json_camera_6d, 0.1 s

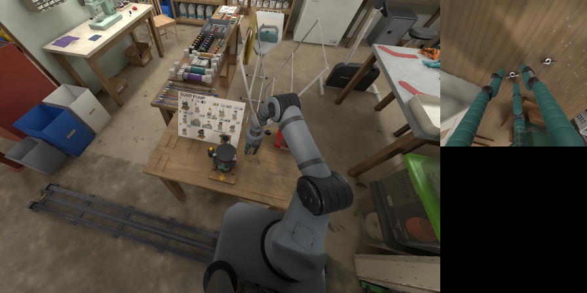R 192 29 1036, 0 55 84, 86 43 -28, 44. Base. Head 15 57. Camera 915, 0 -54 -84
{"arm": {"position": [0.192, 0.029, 1.036], "rotation": [0.513, -0.718, 0.471, 0.858, 0.427, -0.284], "gripper": 0.044}, "base": [0.000, 0.000, 0.000], "head": [0.254, 1.000]}

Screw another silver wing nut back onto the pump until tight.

{"arm": {"position": [0.192, 0.036, 1.046], "rotation": [0.518, -0.717, 0.466, 0.855, 0.433, -0.285], "gripper": 0.044}, "base": [0.000, 0.000, 0.000], "head": [0.254, 0.999]}
